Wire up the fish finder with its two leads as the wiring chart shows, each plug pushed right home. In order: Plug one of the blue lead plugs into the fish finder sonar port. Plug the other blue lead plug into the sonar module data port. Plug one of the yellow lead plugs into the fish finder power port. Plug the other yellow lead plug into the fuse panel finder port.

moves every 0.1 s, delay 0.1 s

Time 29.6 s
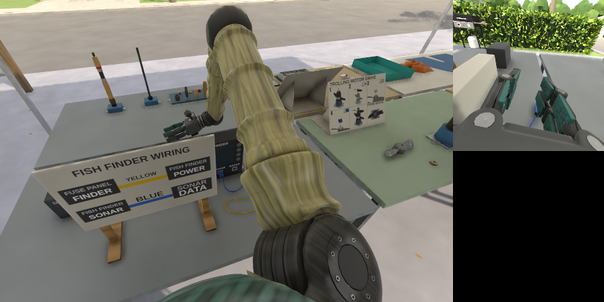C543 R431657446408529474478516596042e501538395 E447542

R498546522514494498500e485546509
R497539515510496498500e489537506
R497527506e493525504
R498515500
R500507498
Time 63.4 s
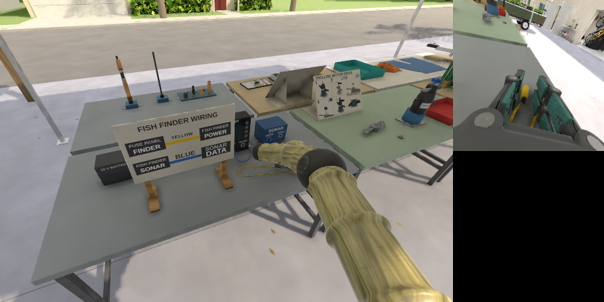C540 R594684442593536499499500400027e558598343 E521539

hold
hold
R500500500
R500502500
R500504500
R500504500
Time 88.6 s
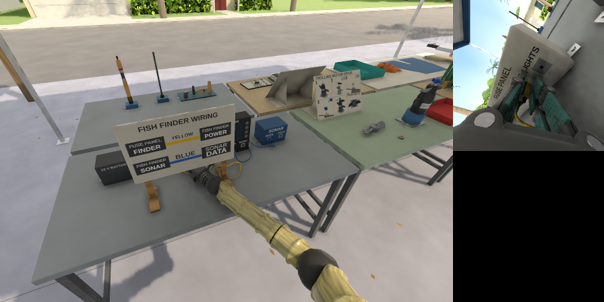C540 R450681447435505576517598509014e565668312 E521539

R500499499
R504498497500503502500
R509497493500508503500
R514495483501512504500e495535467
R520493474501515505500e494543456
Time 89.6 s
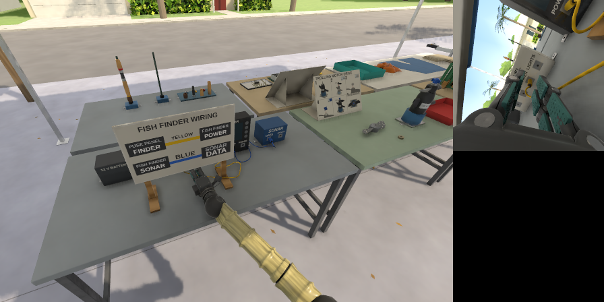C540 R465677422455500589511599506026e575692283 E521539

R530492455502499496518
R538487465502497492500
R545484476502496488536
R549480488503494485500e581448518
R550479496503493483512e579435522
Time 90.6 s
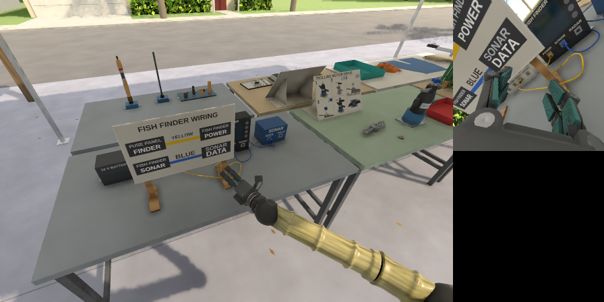C540 R504662403447513584547587516070e633656285 E521539

R503498501
hold
hold
hold
hold
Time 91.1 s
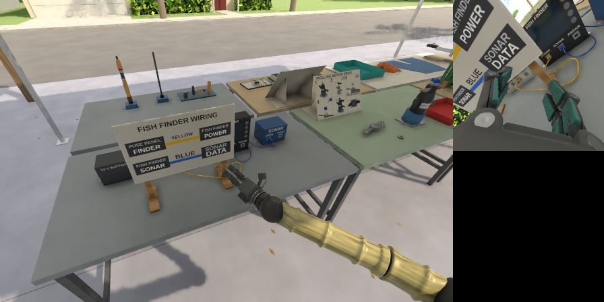C540 R507661403446514583549586517070e636651286 E521539

hold
hold
hold
hold
hold
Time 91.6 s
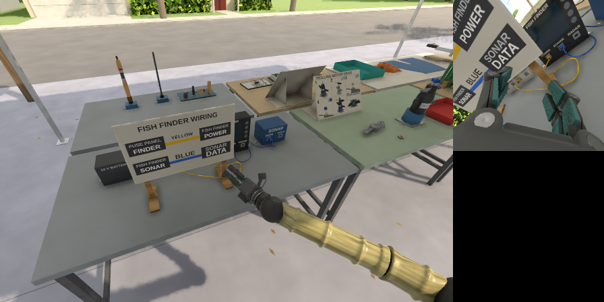C540 R507661403446514583549586517070e636651286 E521539

done
